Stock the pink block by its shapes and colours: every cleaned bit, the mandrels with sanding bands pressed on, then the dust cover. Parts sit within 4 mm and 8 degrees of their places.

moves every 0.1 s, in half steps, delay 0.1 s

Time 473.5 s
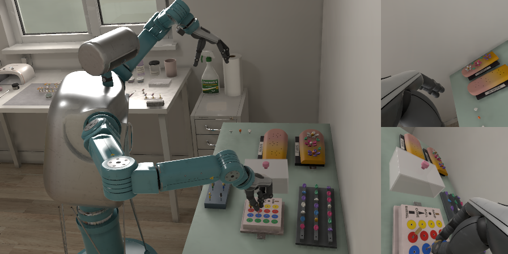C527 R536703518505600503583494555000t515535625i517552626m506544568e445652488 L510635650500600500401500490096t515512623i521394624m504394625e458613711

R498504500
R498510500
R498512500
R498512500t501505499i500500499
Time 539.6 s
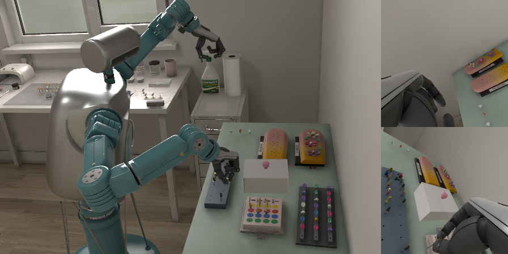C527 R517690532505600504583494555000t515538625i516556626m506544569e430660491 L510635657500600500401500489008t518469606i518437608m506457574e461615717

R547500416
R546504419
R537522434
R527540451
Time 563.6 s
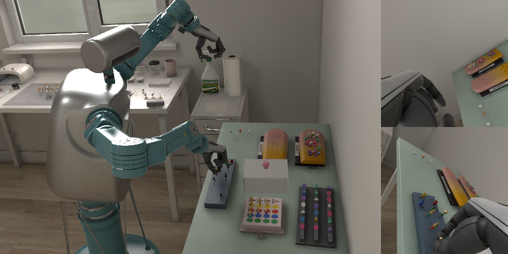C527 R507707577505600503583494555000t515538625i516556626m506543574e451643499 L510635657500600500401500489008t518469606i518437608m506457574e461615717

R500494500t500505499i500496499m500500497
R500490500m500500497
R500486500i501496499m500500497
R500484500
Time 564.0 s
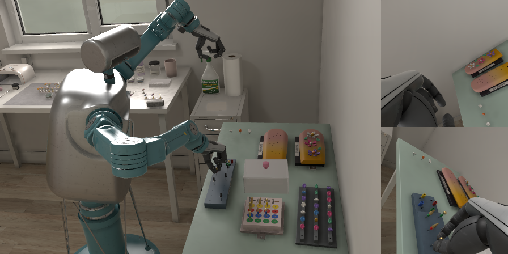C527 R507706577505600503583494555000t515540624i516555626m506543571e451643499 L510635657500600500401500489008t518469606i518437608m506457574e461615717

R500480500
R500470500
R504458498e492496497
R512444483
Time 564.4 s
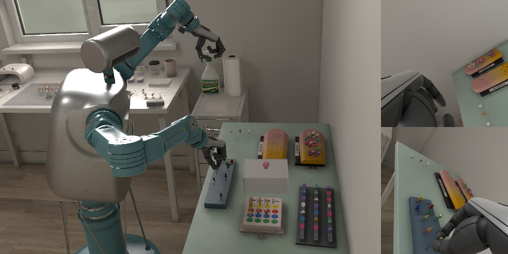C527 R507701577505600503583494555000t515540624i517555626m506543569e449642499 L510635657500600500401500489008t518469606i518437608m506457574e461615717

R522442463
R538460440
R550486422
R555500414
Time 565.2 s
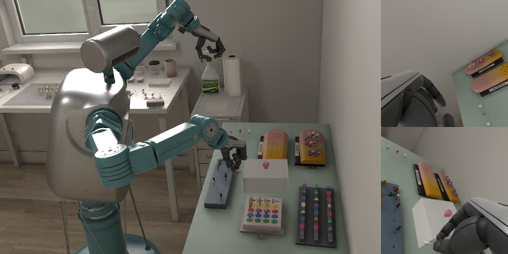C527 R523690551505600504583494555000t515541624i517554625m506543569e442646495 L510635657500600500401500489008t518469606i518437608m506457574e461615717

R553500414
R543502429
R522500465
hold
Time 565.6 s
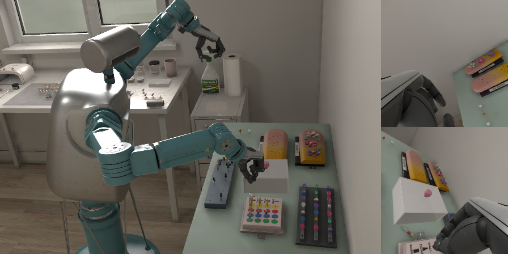C527 R534691534505600504583494555000t515541624i516553625m506543569e445645496 L510635657500600500401500489008t518469606i518437608m506457574e461615717

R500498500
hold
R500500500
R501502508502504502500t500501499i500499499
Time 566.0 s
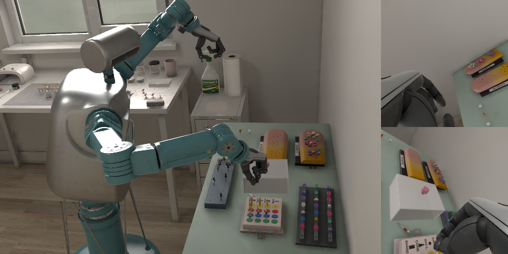C527 R535691532505600503583494555000t515541624i516553625m506543569e445645496 L510635657500600500401500489008t518469606i518437608m506457574e461615717

R502506518504508504500t500496500i499504500m500500502
R504512534508516503500t500492500i499508500m500500505
R505518548511524505500t500491501i499508501m500500505
R505526550513528507500m500500502
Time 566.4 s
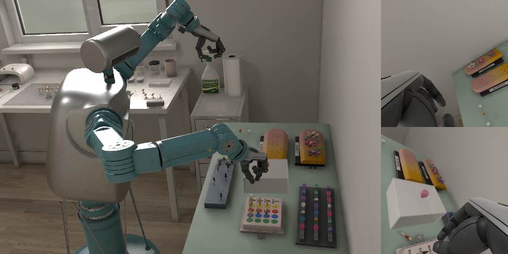C527 R535692538503600507588494547000t515536624i516558625m506543572e446644497 L510635657500600500401500489008t518469606i518437608m506457574e461615717

R505532548515528506500m500500501
R502544536513524505500
R500554522510518503500
R499560512506512501500
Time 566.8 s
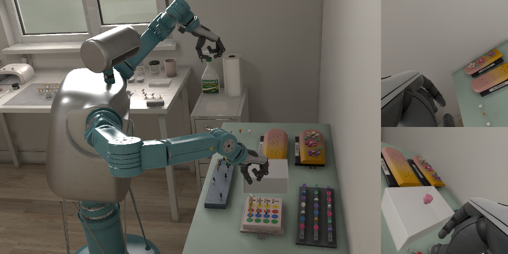C527 R536700547501599516595494529006t515532625i516561626m506543574e449642499 L510635657500600500401500489008t518469606i518437608m506457574e461615717

R497562508
R497552506
R498538502502500500500
R500522500
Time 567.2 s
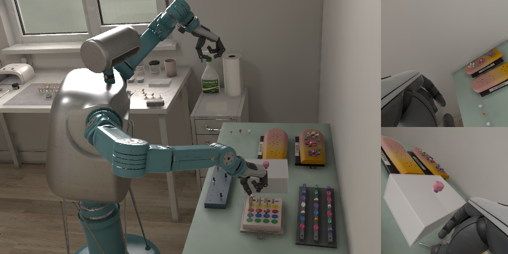C527 R536712549501598518597494526006t515532625i516561626m506543574e452644500 L510635657500600500401500489008t518469606i518437608m506457574e461615717

R502512498500500500500
hold
R500502500
hold
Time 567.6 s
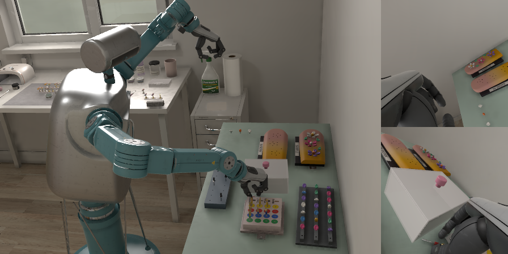C527 R536715549501598518597494525006t515532625i516561626m506543574e453644500 L510635657500600500401500489008t518469606i518437608m506457574e461615717

hold
hold
hold
R500498502
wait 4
R500504500
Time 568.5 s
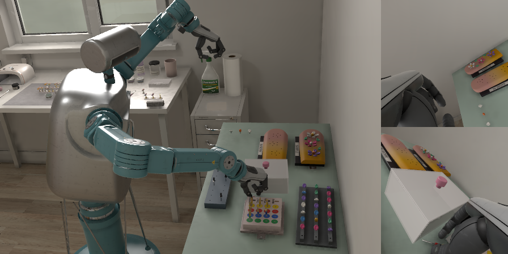C527 R536714549501598518597494525006t515532625i516561626m506543574e453644500 L510635657500600500401500489008t518469606i518437608m506457574e461615717

R500506498
R500508498
R500500500
hold
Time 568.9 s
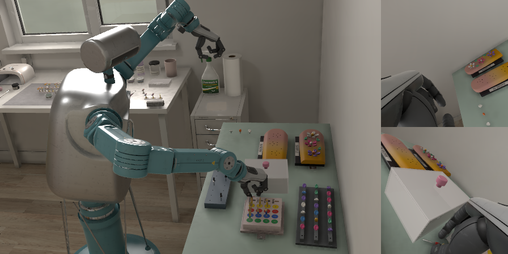C527 R536715549501598518597494525006t515532625i516561626m506543574e453644500 L510635657500600500401500489008t518469606i518437608m506457574e461615717

hold
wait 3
Rt500505500i500496500
Rt500507500i500494500
Ri501494500
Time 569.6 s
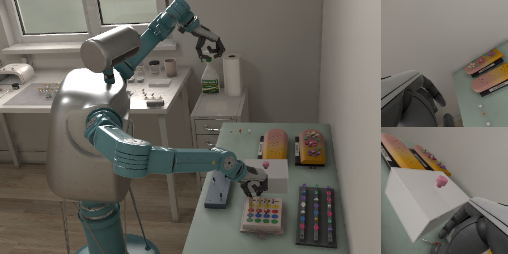C527 R536715549501598518597494525003t515533625i516560626m506543574e453644500 L510635657500600500401500489008t518469606i518437608m506457574e461615717

Rt500506500i501493500
Rt500506499i501494499
Rt500504499
Rt500505498i500495498m500500498
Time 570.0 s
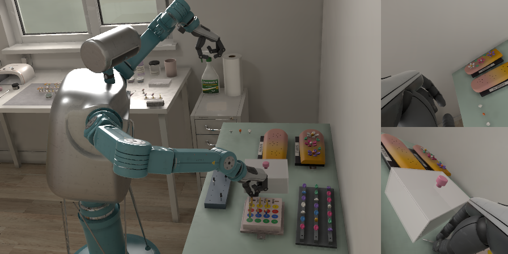C527 R536715549501598518597494525000t515540625i516553626m506543574e453644500 L510635657500600500401500489008t518469606i518437608m506457574e461615717

Ri500497499m500500497
Rm500500497
Rm500500497
R498500496
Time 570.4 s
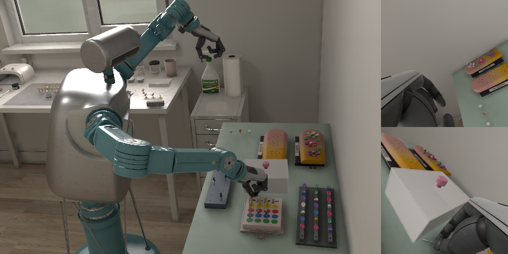C527 R536715549501598518597494525000t515542624i517552625m506543572e453644500 L510635657500600500401500489008t518469606i518437608m506457574e461615717

R495502494
R492502497
R488500499
R484502500500498500500
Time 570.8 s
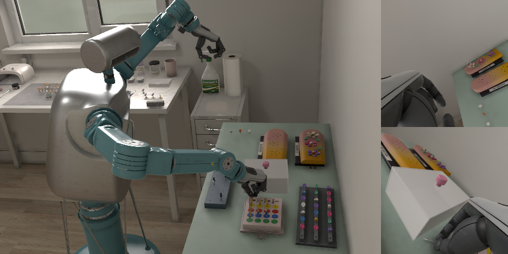C527 R535715548501598518597494525000t515541624i516552626m506543570e452645499 L510635657500600500401500489008t518469606i518437608m506457574e461615717

R482502502500496500500
R480502502500494502500
R478500502500490502500
R478502504500488500500
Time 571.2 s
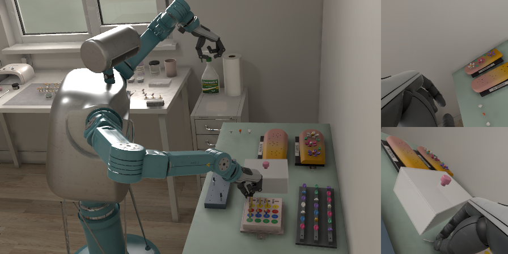C527 R531715548500598518596494528000t515541624i516552626m506543570e449646498 L510635657500600500401500489008t518469606i518437608m506457574e461615717

R480502504500486500500
R480502500500482500500
R482500498500478500500
R483500496496474498500
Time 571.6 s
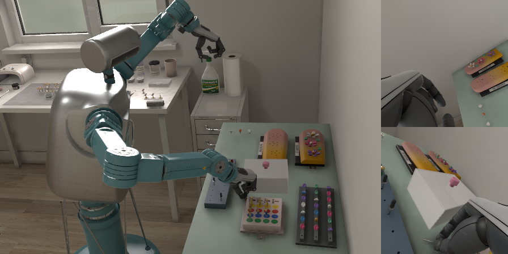C527 R527715549499598518592494538000t515541624i516552626m506543570e445648496 L510635657500600500401500489008t518469606i518437608m506457574e461615717

R485502496494470497500
R487502493491466495500
R491502493491464495500
R493500493491464493500
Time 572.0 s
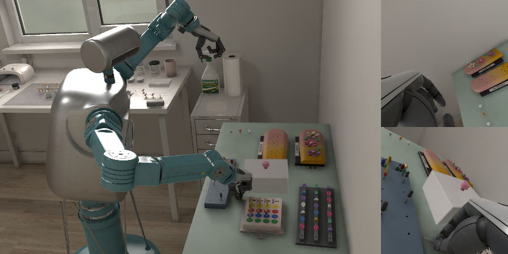C527 R523715548498599513580494560000t515541624i516552626m506543570e444650495 L510635657500600500401500489008t518469606i518437608m506457574e461615717

R496502496491464491500
R496502496491464491500
R498502498491464491500
R498502498493464491500
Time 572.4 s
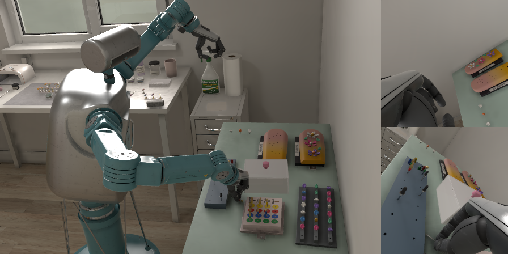C527 R522715547501600507563494577000t515541624i516552626m506543570e446650496 L510635657500600500401500489008t518469606i518437608m506457574e461615717

R498500500493462491500
R500502498495462490500
R500502498497462492500
R500502498497466492500
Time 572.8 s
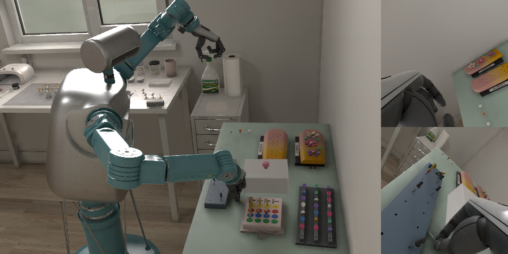C527 R522715546507600503536494593000t515541624i516552626m506543570e449649498 L510635657500600500401500489008t518469606i518437608m506457574e461615717

R500502500497472494500
R500502500500480498500
R500502500500488500500
R500502500500494500500
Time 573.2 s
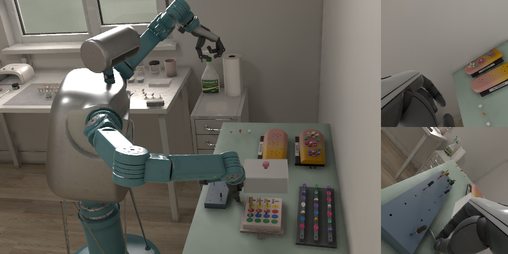C527 R522715546510599504519494598000t515541624i516552626m506543570e452649499 L510635657500600500401500489008t518469606i518437608m506457574e461615717

hold
hold
R500502500500486500500
R500502500500474500500
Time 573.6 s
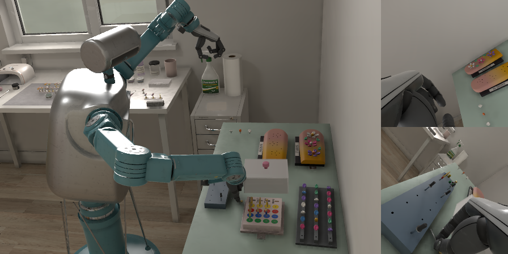C527 R522715546510599504516494599000t515541624i516552626m506543570e452649499 L510635657500600500401500489008t518469606i518437608m506457574e461615717

R502502500500468500500
R502502500500468500500
R502502500500470500500
R502502500498476500500
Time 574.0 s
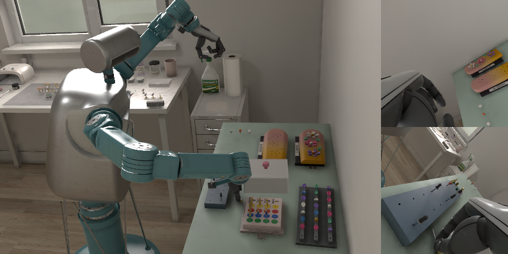C527 R522715546508599507495494600000t515541624i516553626m506543570e458649502 L510635657500600500401500489008t518469606i518437608m506457574e461615717

R502502500498486500500t501500500i500499500m500500501
Rt500495500i499505500m500500503
R500502500t500491501i499509500m500500504
R500502500500500500500t500490500i499510499
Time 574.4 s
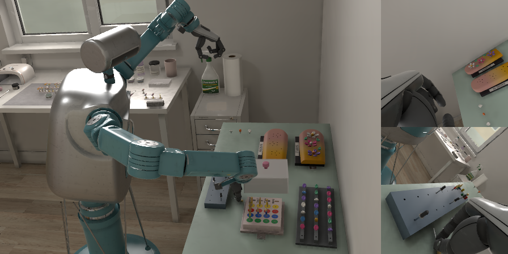C527 R522715547508599507483494598000t515540624i516554626m506543571e461648504 L510635657500600500401500489008t518469606i518437608m506457574e461615717

Rm500500502
Rt500493500i499503500
hold
Rt500499501i500498500
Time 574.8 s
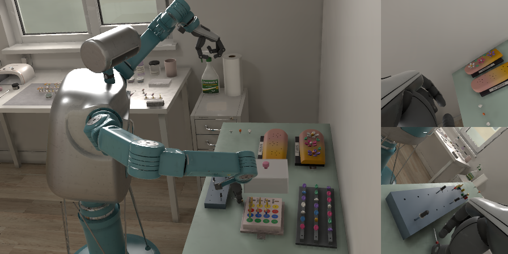C527 R522715547508599507483494598006t515532624i515563625m506543574e461648504 L510635657500600500401500489008t518469606i518437608m506457574e461615717

R500496500t500503500m500500499
R500488500m500500497
R500474500t500504499i500498499
R500462500m500500497
